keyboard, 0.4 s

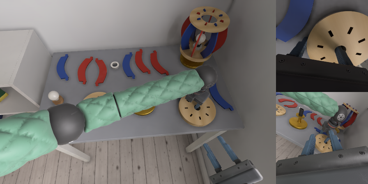R 234 493 105, -27 19 94, 71 -63 33, 38. L 246 681 343, 0 100 0, 73 0 -68, 74. Base. Camera 697, 0 86 51, 100 0 0

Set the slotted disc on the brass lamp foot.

R> a14 f5 w9 i2 q1 l4 L> a2 r31 w1 x10
